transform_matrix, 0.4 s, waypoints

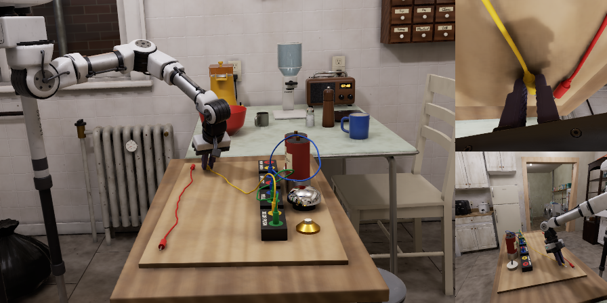R 684 201 32, -26 41 -87, -84 -54 0, 12. Camera 1022 -1301 496, -17 95 -26, 99 16 -4
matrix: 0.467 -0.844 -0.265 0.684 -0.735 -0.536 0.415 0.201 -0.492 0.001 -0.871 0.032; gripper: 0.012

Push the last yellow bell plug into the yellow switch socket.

matrix: 0.683 -0.730 -0.031 0.702 -0.695 -0.662 0.279 0.195 -0.225 -0.169 -0.960 0.107; gripper: 0.000
